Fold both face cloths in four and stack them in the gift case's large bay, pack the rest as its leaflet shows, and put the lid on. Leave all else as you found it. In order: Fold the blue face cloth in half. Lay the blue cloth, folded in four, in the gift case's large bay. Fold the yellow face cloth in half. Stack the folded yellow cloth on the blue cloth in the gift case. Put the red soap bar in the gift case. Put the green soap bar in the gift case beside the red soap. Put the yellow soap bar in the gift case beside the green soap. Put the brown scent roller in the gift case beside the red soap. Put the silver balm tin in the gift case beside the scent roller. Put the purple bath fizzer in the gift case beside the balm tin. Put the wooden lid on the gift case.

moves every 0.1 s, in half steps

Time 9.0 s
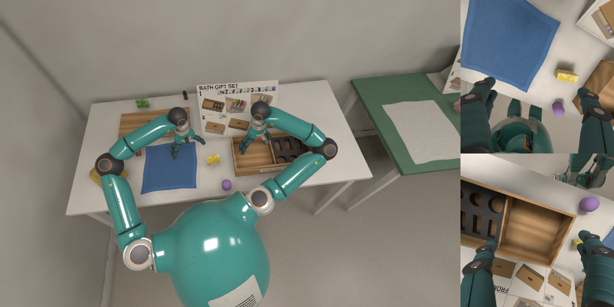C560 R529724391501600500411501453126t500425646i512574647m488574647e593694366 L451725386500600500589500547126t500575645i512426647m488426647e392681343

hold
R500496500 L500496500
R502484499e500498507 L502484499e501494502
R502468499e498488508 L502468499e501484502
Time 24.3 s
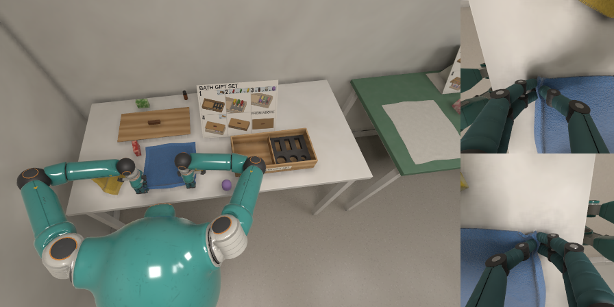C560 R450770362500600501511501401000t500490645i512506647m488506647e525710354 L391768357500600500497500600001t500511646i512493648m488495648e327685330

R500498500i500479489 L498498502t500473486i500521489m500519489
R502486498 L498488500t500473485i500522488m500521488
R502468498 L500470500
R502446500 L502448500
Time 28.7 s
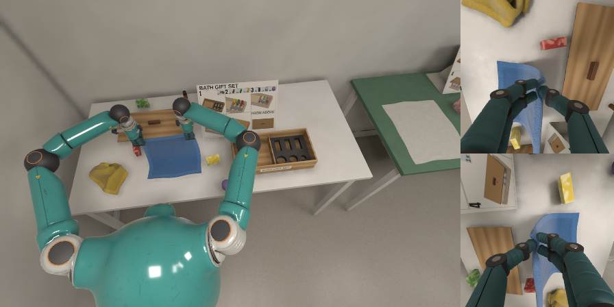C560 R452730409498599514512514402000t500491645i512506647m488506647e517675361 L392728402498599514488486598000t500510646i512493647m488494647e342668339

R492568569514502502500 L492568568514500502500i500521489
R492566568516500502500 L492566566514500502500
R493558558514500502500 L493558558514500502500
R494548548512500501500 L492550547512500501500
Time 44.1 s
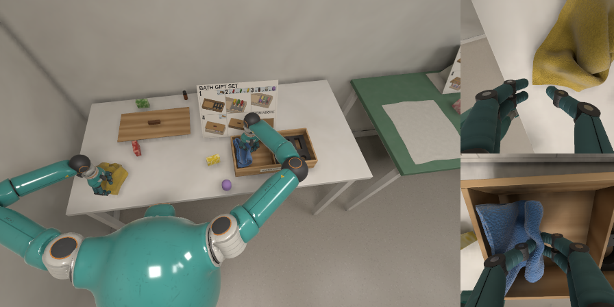C560 R523755403500600500599500513003t500490644i512511646m488511646e557683337 L353753352500600500517500599028t500523645i512478646m488478646e306671300

R547530498
R547520498
R545512497
R541510497
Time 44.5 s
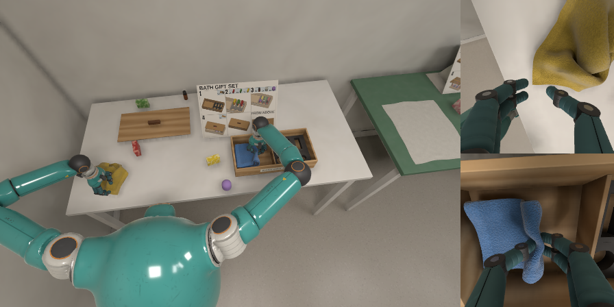C560 R535762402500600500599500513003t500490644i512511646m488511646e560685335 L353753352500600500517500599028t500523645i512478646m488478646e306671300

R531504498
R521502496
hold
hold
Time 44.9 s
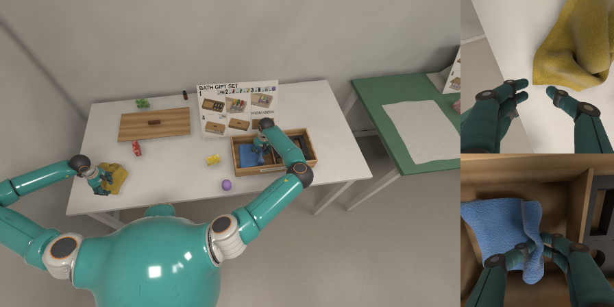C560 R540762402500600500599500513003t500490644i512511646m488511646e561685333 L353753352500600500517500599028t500523645i512478646m488478646e306671300

R500500500
hold
Rm500482492
Rt500515492i500488494m500488494
Rt500499499i500501499m500502499
R498500502t500488501i500510501m500511501
Rt500486501i500512501m500512501
Rt500486501i500511500m500511500
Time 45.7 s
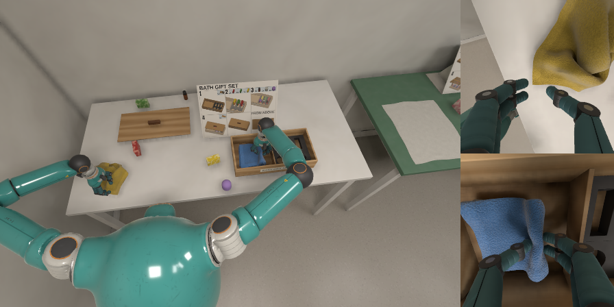C560 R539762402500600500599500513020t500481645i512518647m488519647e561685333 L353753352500600500517500599028t500523645i512478646m488478646e306671300

Rt500494500i500505500m500505500
Rt500499500i500501500m500501500
hold
Rm500499500
R498500498t500501500
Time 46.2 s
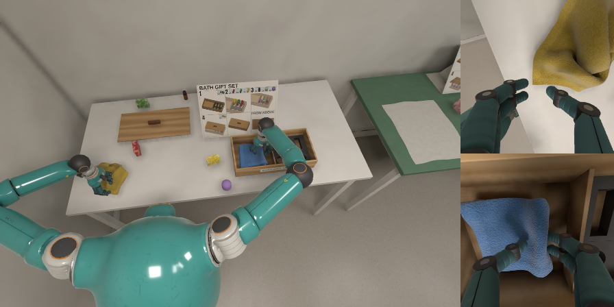C560 R539762402500600500599500513030t500476645i512523647m488523647e561685333 L353753352500600500517500599028t500523645i512478646m488478646e306671300

R496500498
R496500500
R496500500
R496498500
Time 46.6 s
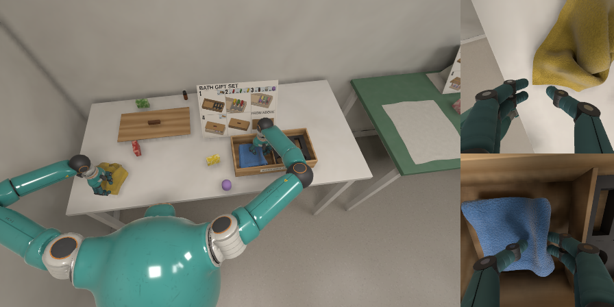C560 R538762402500600500599500513029t500476645i512523647m488523647e561685333 L353753352500600500517500599028t500523645i512478646m488478646e306671300

R498488500
R500476500
R500452500
R498428500
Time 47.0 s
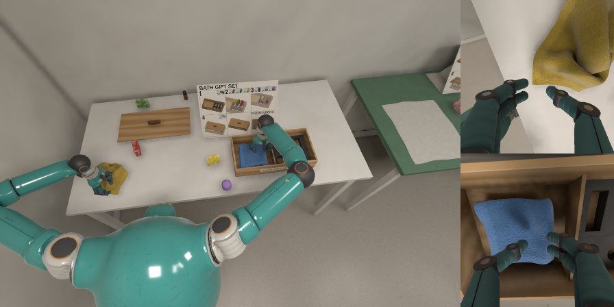C560 R538757402500600500599500513029t500476645i512523647m488523647e562682333 L353753352500600500517500599028t500523645i512478646m488478646e306671300

R496408503
R491404505
R476412511
R462428518
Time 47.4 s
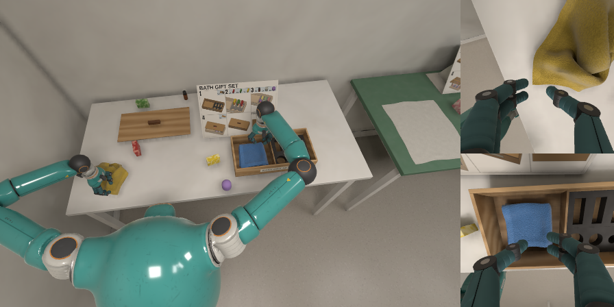C560 R535736404500600500599500513029t500476645i512523647m488523647e561675333 L353753352500600500517500599028t500523645i512478646m488478646e306671300

R445454526
R434476530
R443492525
R460498517
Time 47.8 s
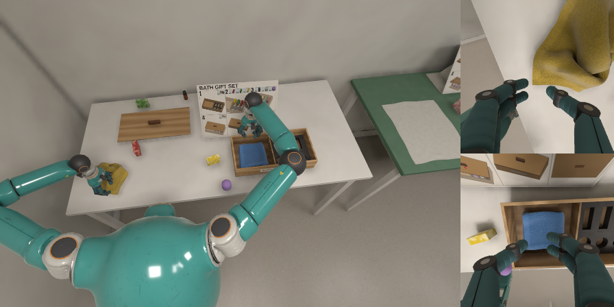C560 R523731409500600500599500513029t500476645i512523647m488523647e554675340 L353754352500600499517501599028t500523645i512478646m488478646e306671300

R481500508
hold
hold
L500512500
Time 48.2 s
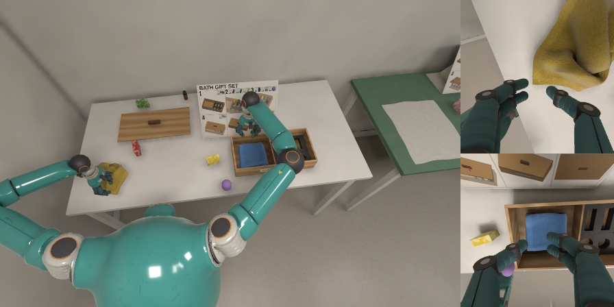C560 R521731410500600500599500513029t500476645i512523647m488523647e552675342 L353754352500600500517500599028t500523645i512478646m488478646e306671300

L500526500
L500542502500498500500
L498550502
L500548502500498500500
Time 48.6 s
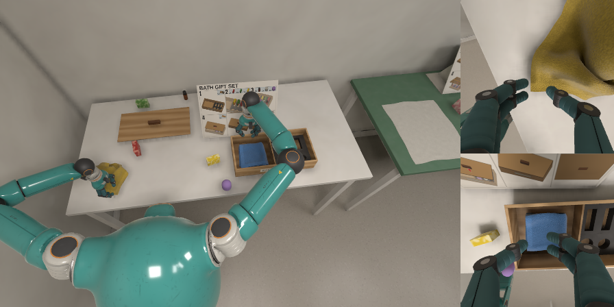C560 R521731410500600500599500513029t500476645i512523647m488523647e552675342 L353763353500600499516501599028t500523645i512478646m488478646e306675302

L500540500
L500528500
L500518500
hold
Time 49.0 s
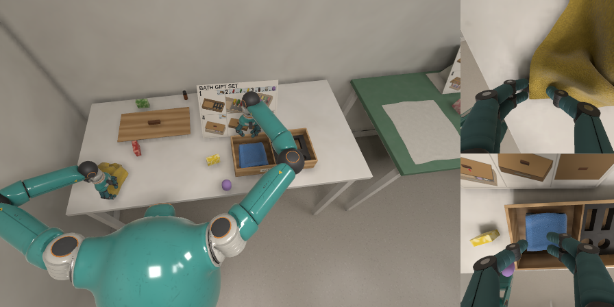C560 R521731410500600500599500513029t500476645i512523647m488523647e552675342 L353768353500600500515500599027t500523645i512478646m488478646e307678304

hold
hold
L500502500t500496500i500504500m500504500
L500502502
L500504504t500495500i500504500m500504500
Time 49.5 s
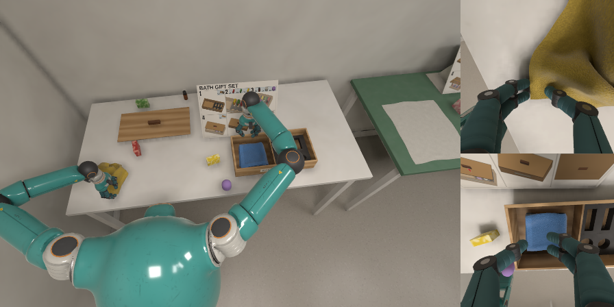C560 R521731410500600500599500513029t500476645i512523647m488523647e552675342 L353768353500600500515500599023t500520645i512480646m488480646e307679304

L502504504t500496500i500504500m500504500
L502502504t500496500i500504500m500504500
L502502504t500496500i500504500m500505500
L499504506t500496500i500504500m500505500
